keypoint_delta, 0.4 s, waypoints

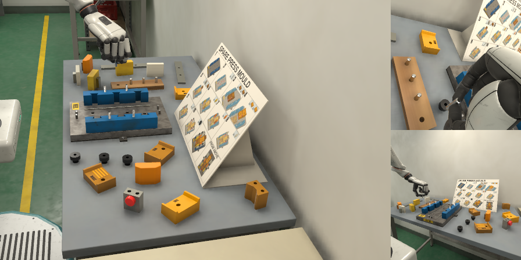R -255 636 1488, 5 100 -2, 88 -6 -48, 0, tips 25 52 154, 26 78 156, 9 62 94, -14 58 83, -30 58 75. Base. Camera 750, 3 52 85, 100 -6 0

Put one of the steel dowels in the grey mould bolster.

R486485424500500503488499479t501506498i501493497m500501496r499502497l500501498 B500500500
